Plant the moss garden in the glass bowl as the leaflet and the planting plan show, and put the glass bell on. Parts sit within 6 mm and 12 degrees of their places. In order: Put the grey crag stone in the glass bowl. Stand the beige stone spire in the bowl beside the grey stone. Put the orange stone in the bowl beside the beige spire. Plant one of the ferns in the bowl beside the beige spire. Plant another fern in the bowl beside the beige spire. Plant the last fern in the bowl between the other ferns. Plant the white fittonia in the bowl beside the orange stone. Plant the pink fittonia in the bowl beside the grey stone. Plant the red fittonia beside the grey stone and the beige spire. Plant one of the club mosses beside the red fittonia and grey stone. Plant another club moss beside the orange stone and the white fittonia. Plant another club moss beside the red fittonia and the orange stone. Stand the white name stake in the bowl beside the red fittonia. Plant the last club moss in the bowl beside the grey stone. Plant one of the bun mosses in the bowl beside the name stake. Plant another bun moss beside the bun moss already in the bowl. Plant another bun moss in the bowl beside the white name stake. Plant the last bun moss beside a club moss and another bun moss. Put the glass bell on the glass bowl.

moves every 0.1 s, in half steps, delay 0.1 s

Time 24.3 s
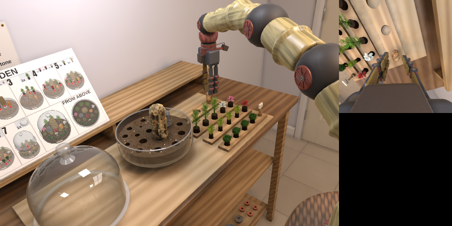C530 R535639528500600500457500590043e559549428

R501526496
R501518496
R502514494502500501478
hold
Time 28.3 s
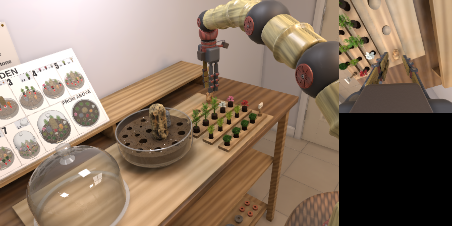C530 R535634528500600500457500590044e560545426

R501518498
R502532497
R501536496
R501536496
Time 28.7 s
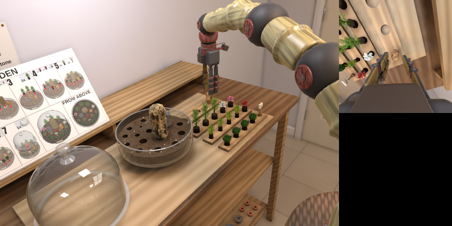C530 R535639528500600500457500590044e559548427

R501528496
R501520496
R502514497500500500477
R502506497
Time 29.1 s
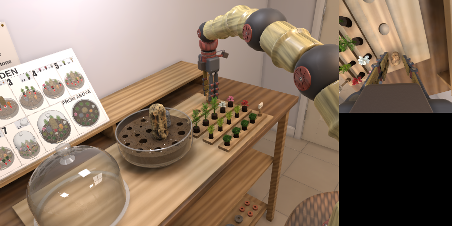C530 R535645528500600500457500590044e559550428

hold
hold
hold
hold
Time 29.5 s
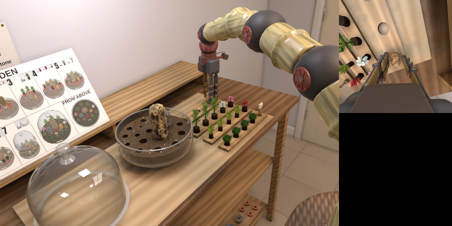C530 R535647528500600500457500590035e559551428

hold
R501496496
R501494496
R501482496
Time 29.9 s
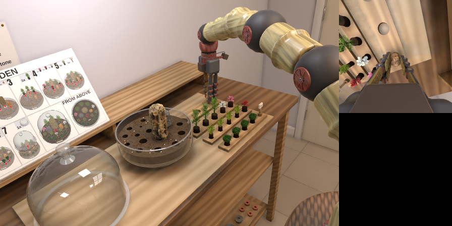C530 R535646528500600500457500590027e559551428

R501462496500502500500
R497434490500512500500
R491412481500524500500
R479398465500540500500
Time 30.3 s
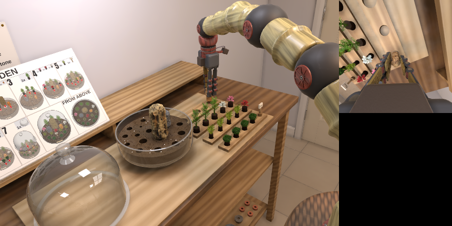C530 R534635527500600500465500594027e559545426

R466398448500552500500
R456406438500560500500
R451414432497566500500
R447424426497568500500
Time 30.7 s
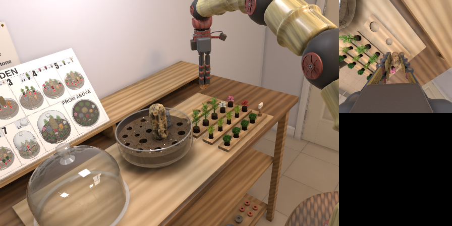C530 R525616515500600501507499600027e556527415

R444430424497568500500
R442434420497570500500
R441436419497572500500
R440444416498572499500
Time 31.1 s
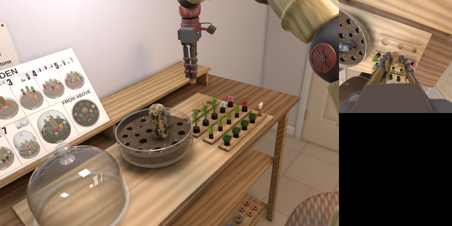C530 R512602499500600501555499584027e553514402

R440448416498572499500
R439454415497574500500
R437456414497574500500
R435462412499574502500
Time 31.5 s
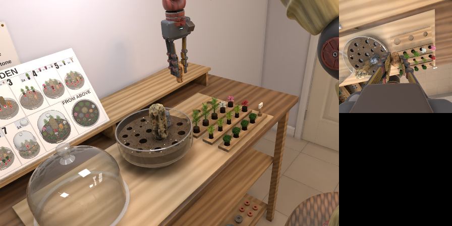C530 R499593482500600500590499543027e549504390

R435468412499576502500
R435476410497578500500
R434482411497578500500
R435490412500578500500
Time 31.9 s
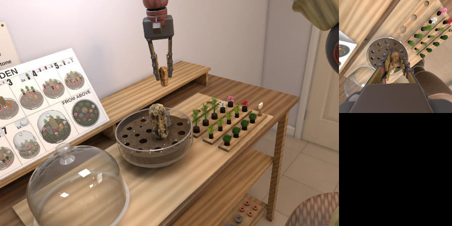C530 R485588464500600500599500489027e545499380

R437502414500578500500
R439518415499578502500
R441536422499578502500
R453562436499570502500
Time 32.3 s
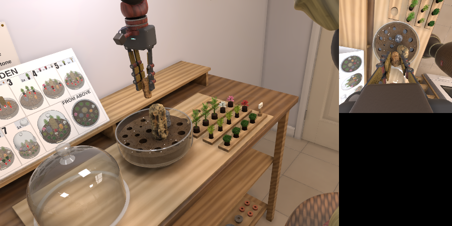C530 R471593447500600501577500437027e541497372

R466580452499556502500
R481592471499538502500
R494588488500520500500
R502572494500508500500
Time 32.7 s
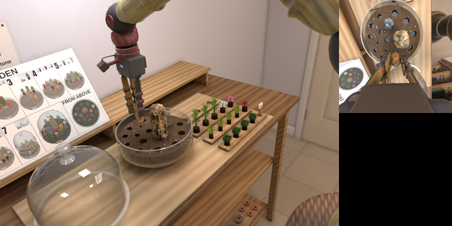C530 R466612440501600500555499417027e536501373

R504550498
R504530498
R502520497
hold
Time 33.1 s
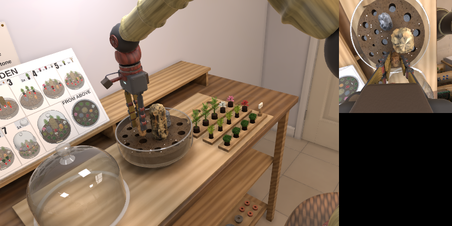C530 R466620440500600500554500416027e534504374

R501502498
hold
hold
hold
hold
